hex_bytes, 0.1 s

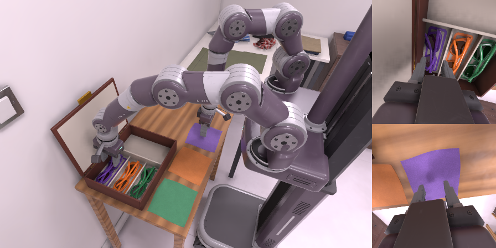R 131 764 738, -1 100 1, 37 -1 93, 49. L -252 723 520, -12 99 4, 92 13 -37, 41. Base. Camera 813, 4 70 71, 100 -5 0

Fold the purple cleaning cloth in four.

8007FF80F8008008007B283186879480080080086E800800800
